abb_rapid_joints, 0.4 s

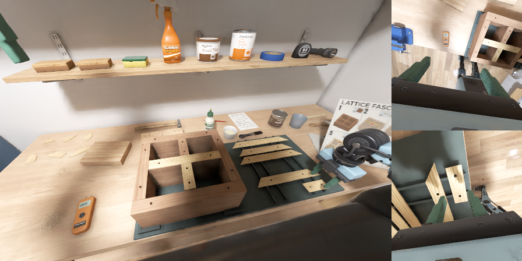R joints 115 102 -117 110 -96 80 -81, 278 -562 80, 0 1 -100, -100 0 0, 47. L joints -12 147 49 82 140 -104 34, 391 269 524, 0 0 -100, 0 -100 0, 110. Torso joints 508. Base. Head -12 40. Camera 109 -17 563, 75 -15 -64, -20 -98 0
T_ROB_R: MoveAbsJ [115.0,102.0,-116.8,109.7,-96.3,79.5,-81.1], vmax, fine, tool0;
T_ROB_R: g_MoveTo 47.3;
T_ROB_L: MoveAbsJ [-11.7,146.6,48.8,81.9,140.5,-104.4,34.1], vmax, fine, tool0;
T_ROB_L: g_MoveTo 110.0;
Set_torso [508.0];
Set_base [0.0,0.0,0.0];
Set_head [-11.6,40.1];

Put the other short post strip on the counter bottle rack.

T_ROB_R: MoveAbsJ [113.1,101.4,-118.7,107.8,-97.0,75.5,-82.0], vmax, fine, tool0;
Set_base [0.0,-0.2,0.0];
